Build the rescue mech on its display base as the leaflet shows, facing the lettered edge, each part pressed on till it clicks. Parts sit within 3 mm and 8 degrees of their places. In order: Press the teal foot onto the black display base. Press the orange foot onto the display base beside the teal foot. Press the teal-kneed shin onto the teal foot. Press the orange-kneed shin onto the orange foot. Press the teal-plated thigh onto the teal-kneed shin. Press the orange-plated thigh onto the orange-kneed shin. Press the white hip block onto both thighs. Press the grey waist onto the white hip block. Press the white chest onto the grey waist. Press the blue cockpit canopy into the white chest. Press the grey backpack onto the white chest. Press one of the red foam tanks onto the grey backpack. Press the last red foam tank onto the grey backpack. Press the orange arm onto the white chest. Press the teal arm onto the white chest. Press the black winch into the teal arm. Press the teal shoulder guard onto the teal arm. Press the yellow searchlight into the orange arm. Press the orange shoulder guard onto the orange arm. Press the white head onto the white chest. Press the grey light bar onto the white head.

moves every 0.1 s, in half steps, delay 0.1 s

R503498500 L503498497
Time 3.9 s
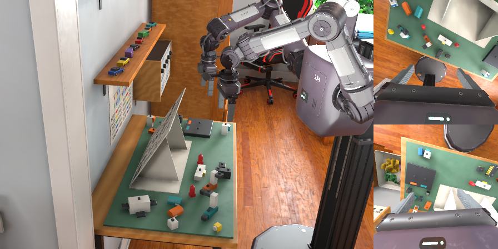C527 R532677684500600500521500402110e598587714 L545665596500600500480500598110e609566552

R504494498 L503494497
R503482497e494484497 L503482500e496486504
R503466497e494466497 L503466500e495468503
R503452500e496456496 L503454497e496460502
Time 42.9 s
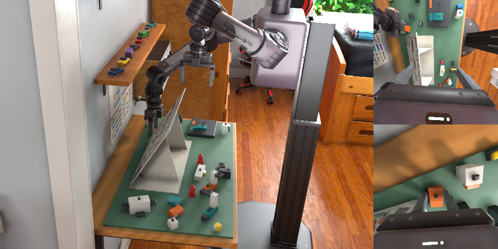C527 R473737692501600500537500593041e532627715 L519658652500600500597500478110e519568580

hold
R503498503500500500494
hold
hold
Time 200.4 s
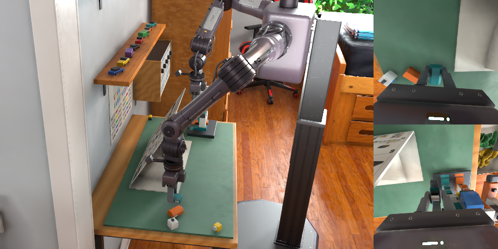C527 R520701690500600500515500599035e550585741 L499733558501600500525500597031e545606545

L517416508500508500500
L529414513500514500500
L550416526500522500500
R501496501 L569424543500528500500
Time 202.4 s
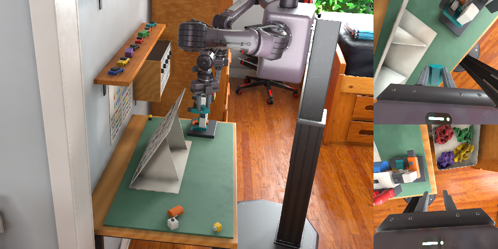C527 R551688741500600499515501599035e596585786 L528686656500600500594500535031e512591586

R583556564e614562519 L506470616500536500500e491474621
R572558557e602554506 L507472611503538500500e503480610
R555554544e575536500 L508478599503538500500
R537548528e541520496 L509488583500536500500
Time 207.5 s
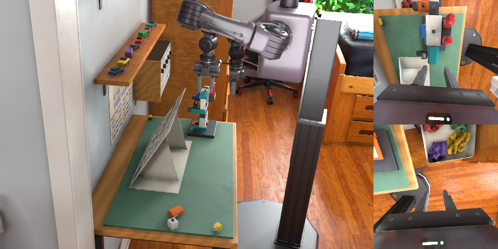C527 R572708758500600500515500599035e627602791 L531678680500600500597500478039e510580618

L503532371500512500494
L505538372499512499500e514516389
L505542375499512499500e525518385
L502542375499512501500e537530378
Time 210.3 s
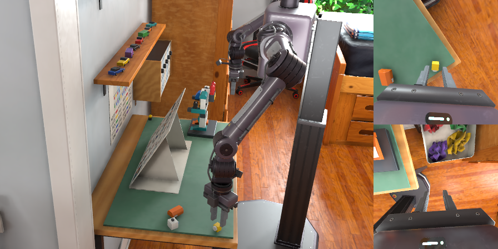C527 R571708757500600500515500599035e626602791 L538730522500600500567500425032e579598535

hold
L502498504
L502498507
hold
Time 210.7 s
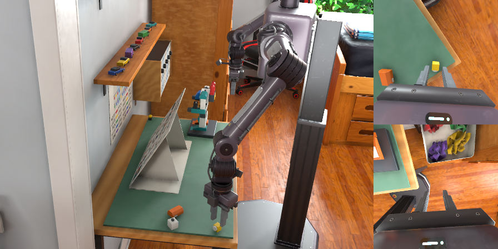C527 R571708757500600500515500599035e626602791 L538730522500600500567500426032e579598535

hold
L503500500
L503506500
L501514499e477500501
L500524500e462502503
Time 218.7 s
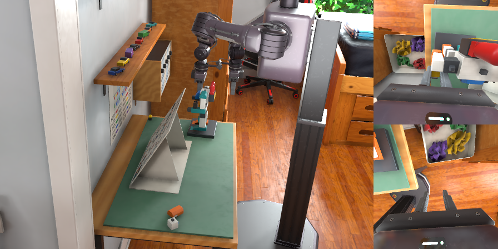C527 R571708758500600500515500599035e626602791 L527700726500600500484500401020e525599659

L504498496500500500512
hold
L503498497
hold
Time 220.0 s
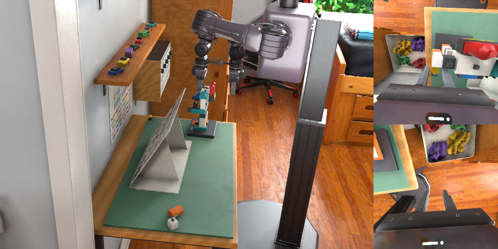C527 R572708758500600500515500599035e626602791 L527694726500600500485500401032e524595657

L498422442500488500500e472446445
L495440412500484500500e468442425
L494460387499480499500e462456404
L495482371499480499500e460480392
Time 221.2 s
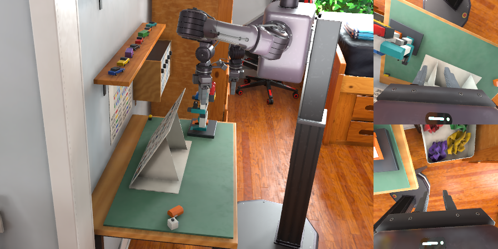C527 R572708758500600500515500599035e627602791 L527682658500600500520500402044e512584592

L512538373500488500500e558544369
L513540372499488501500e575542374
L512540373499488501500
L508540375500488500500
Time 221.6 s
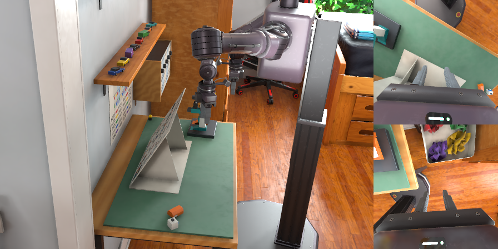C527 R572708758500600500515500599035e627602791 L529691630500600500529500404044e525592563

L508542375499488499500
L503544377499488499500
L498542377500488500500e636524447
L488538373499486501500e612500469
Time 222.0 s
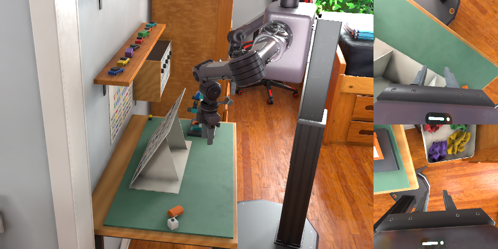C527 R572708758500600500515500599035e626602791 L530700603501600501538500407044e556602540

L478536372499486501500e581490484
L464532379499486501500e549496493
L457530383499484501500e520498499
L446532390500482500500e492500500
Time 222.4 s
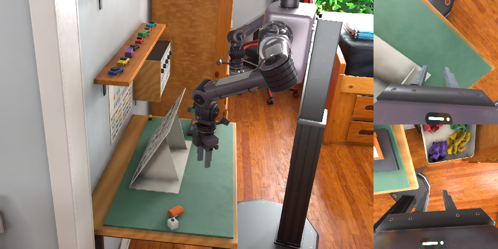C527 R572708758500600500515500599035e626602791 L525709575500600500548500412044e575602535

L438532396500482500500e466502505
L433538407499482501500e445506510
L436546418499482501500e428502514
L450552442499484501500e423500520
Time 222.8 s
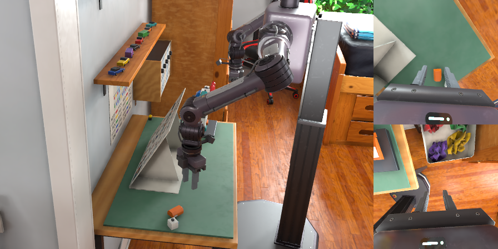C527 R571708757500600500515500599035e626602791 L512717552501600500559500419044e569602536

L470554468499488501500
L488544486499494501500
L498528496
L503512500499498501500
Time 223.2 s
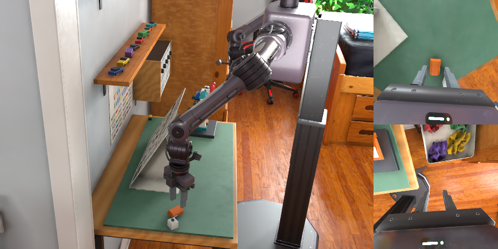C527 R571708757500600500515500599035e626602791 L504728543501600500566500425044e555603540

hold
hold
hold
hold
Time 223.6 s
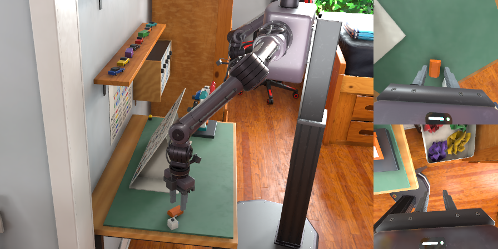C527 R572708757500600500515500599035e626602791 L504730543500600500567500426044e554604541

hold
L502498504
hold
L502498504
hold
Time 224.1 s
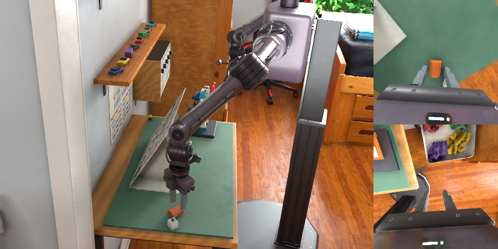C527 R571708758500600500515500599035e626602791 L504730543500600500567500426044e554604541

hold
hold
L503504500
L501514499
L500524500e482514511
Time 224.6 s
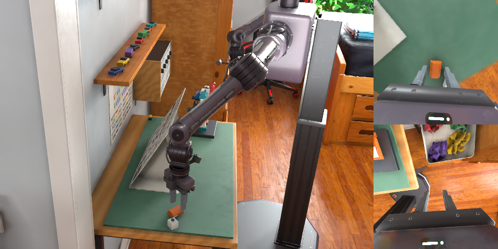C527 R572708757500600500515500599035e626602791 L504731543500600500567500426044e553604541

L501530501500500500494
L503524500
L501514499
hold
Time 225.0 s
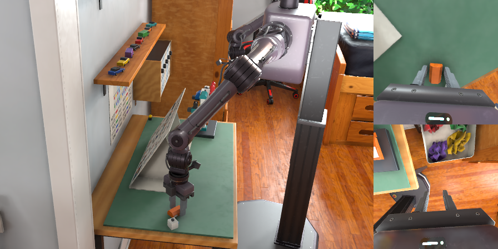C527 R571708757500600500515500599035e627602791 L504737543500600500567500425039e549606543

L501500501500500500494
L501498501
L501498501500500500494
hold
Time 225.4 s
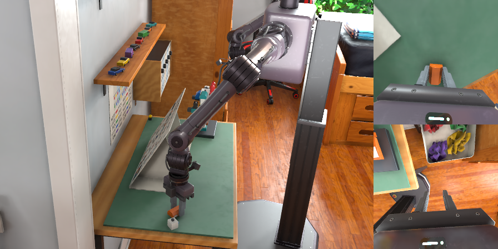C527 R571708757500600500515500599035e627602791 L504737543500600500567500425032e548607543

hold
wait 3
L503484500
L503466500500502500500
L506440503500508500500
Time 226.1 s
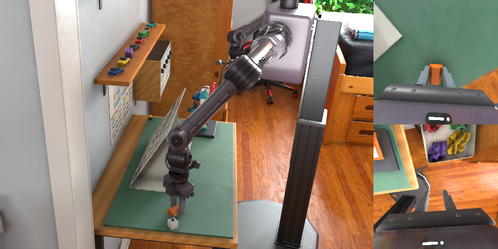C527 R571708757500600500515500599035e627602791 L504735543500600500567500425032e549606543

L508416510500514500500
L517398523500520500500e569476474
L526392540500526500500e571476478
Re497502500 L536400559500532500500e566480487
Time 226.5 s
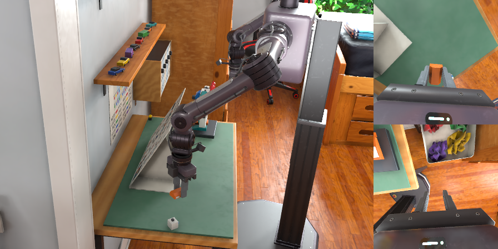C527 R571708757500600500515500599035e627602791 L506716547500600500557500418032e563602538

L542416578501536499500e552488493
L547436594500538497500e530494497
L544452604500538497500e506498500
L538466610501540499500e485502502
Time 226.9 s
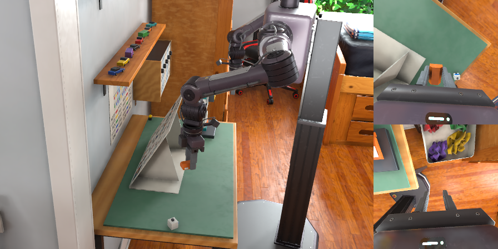C527 R572708758500600500515500599035e627602791 L515699565500600500532500405032e575598535

L533474616500540500500e462506506
L528480619500540500500
L520484618501540499500
L515486618501540499500
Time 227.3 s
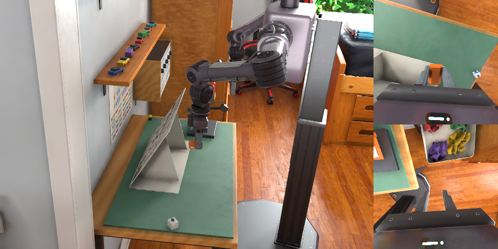C527 R572708758500600500515500599035e627602791 L521694590500600499502499400032e567599536

L512486618500542500500
L509486618500542500500
L509486618501540499500e379508577
L508484620503540500500e383488594
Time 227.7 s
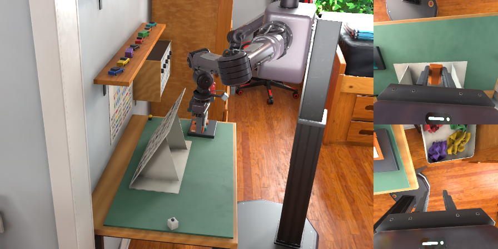C527 R571708758500600500515500599035e627602791 L523691616500600500471500404032e543603546

L508482617501542501500e388464612
L506480616500542500500e402438630
L507478614500542500500e422428640
L509474613500540500500e446446632
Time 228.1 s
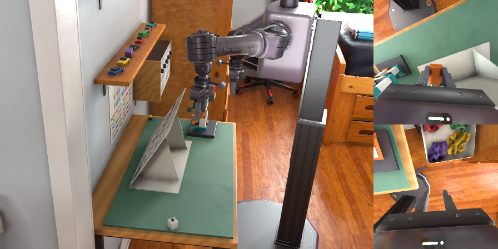C527 R571708758500600500515500599035e627602791 L524688640500600500446500416032e519596571

L512470616501540499500e464454627
L513468614503542500500e481452626
L513466611501542501500e494458621
L514464610500540500500
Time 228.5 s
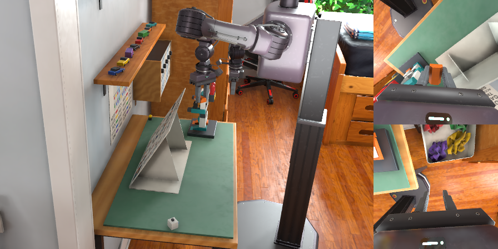C527 R572708758500600500515500599035e627602791 L526681668500600500420500441032e510583600

L516464611501540499500
L517466610503542500500
L518468608503544500500
L520474609501544501500
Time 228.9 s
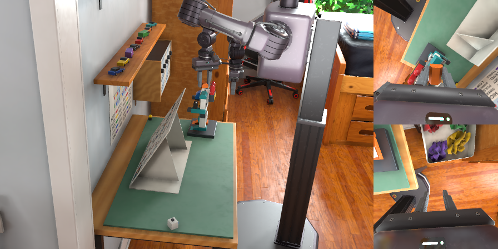C527 R572708758500600500515500599035e627602791 L530674693500600500405500469032e512578624

L520482607501544501500
L518502591500544500500
L514522572500540500500
L509540543503530500500
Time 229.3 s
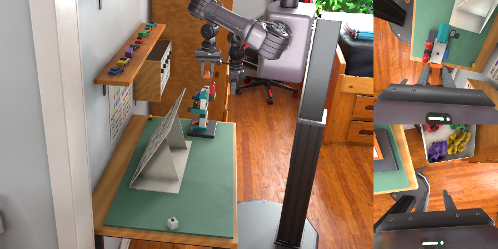C527 R572708758500600500515500599035e627602791 L533672716500600499400500502032e520577645

L504548517503520500500
L501542501503510500500
L501528499
L503514497
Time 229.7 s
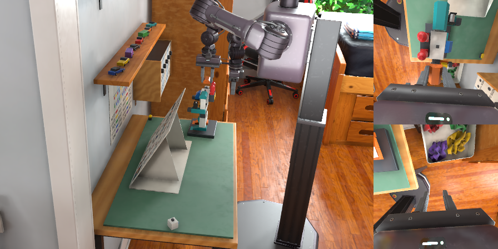C527 R571708758500600500515500599035e627602791 L534682720500600500401500515032e523581652

hold
hold
L500498497
hold
L500500494
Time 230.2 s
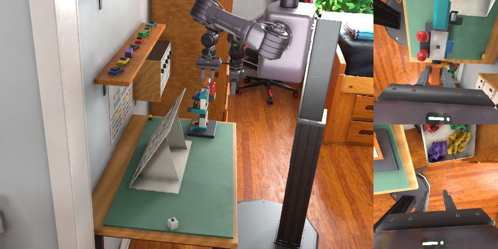C527 R572708758500600500515500599035e627602791 L534683720500600500401500515032e523583652

L500502492
L501506493
L501508496
L500510497
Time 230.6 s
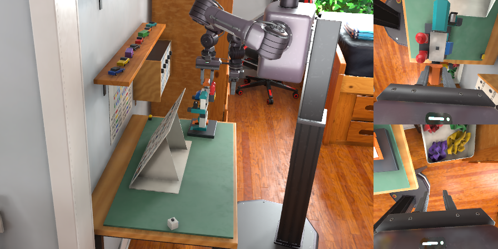C527 R572708758500600500515500599035e627602791 L534684719500600500401500515032e523583652

L500514497
L503520497
L503522497
L500520497
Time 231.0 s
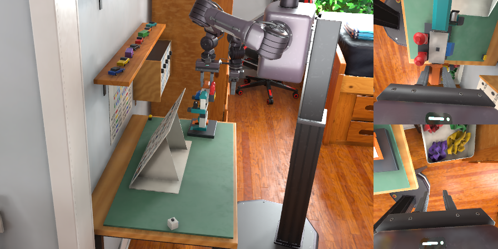C527 R572708758500600500515500599035e627602791 L534687719500600500401500515032e523585653

L500524494
hold
L500518492
L500508492
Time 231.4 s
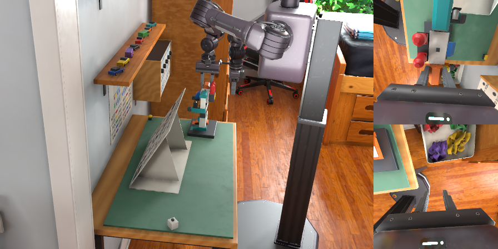C527 R572708758500600500515500599035e626602791 L534688720500600501401500515032e523586653

L500498492
L501496493
hold
hold
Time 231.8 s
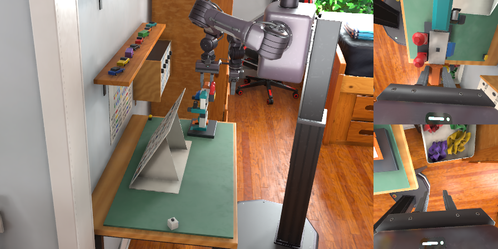C527 R571708758500600500515500599035e627602791 L534688720501600501401501515032e522586652

hold
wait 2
L501498493
hold
L501498493
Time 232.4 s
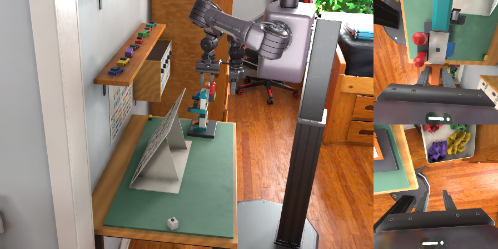C527 R572708758500600500515500599035e627602791 L534688719500600501401500515032e522585652

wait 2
L501498493497500500513
hold
L500496494
hold
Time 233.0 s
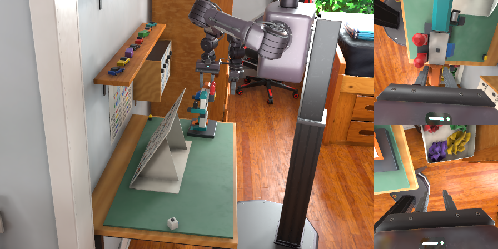C527 R572708758500600500515500599035e627602791 L534688719500600501401500515044e522585652

hold
hold
hold
L503498497
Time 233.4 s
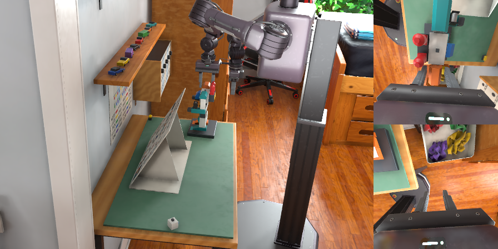C527 R572708758500600500515500599035e627602791 L534687719500600500401500515045e522585652

L503488497
L501472496
L501450493500496500500
L501434487500490500496
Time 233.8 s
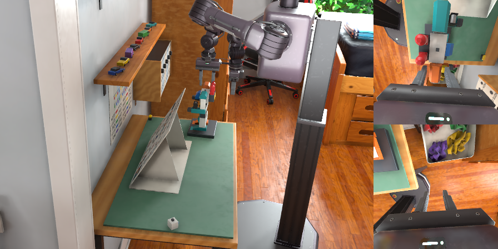C527 R572708758500600500515500599035e627602791 L534683719500600500401500515045e522584652

L500436465500482500500
L498450439500472500500
L494472414500464500500e474472428
L493494394500460500500e471478415
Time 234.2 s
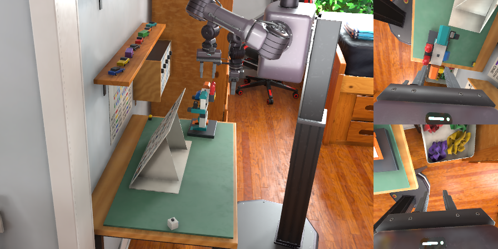C527 R572708758500600500515500599035e627602791 L534672712500600500400500501045e519577643

L494508384500458500500
L494518381499460499500
L494524384499462499500
L493528386499462499500
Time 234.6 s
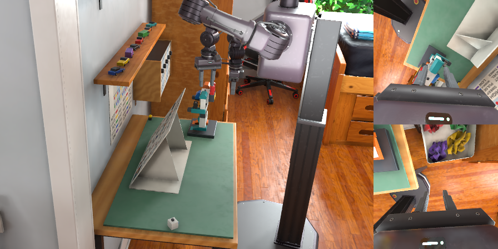C527 R572708758500600500515500599035e627602791 L532673684500600500406500467041e512575621

L492530383500462500500
L492530383499462501500e504516391
L491528382497464500500e515516390
L490526383499466499500
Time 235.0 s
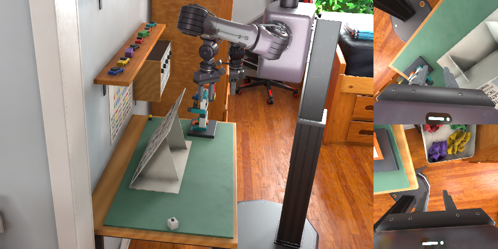C527 R572708758500600500515500599035e627602791 L530680659500600500419500441041e511580597

L490524383500466500500
L489522380500466500500
L488518379499466501500
L485518379499466501500
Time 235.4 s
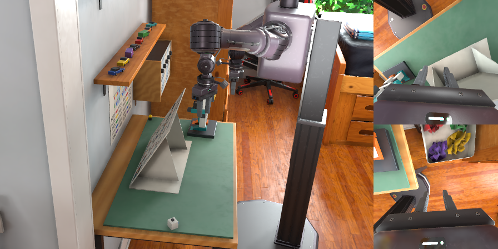C527 R572708758500600500515500599035e627602791 L527685633500600500438501422041e521587569

L482516379500466500500
L481516381500468500500
L481516381499468499500
Re493500502 L478514381497468500500e612538453
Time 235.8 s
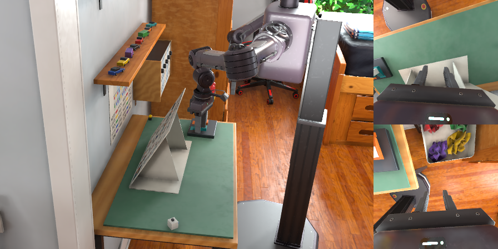C527 R572708758500600500515500599035e627602791 L523689607500600501459501409041e547598544

L475514381499468501500e596514468
L472516378499468501500e577496480
L471516380497466500500e555488487
L468516383499466501500e535486494
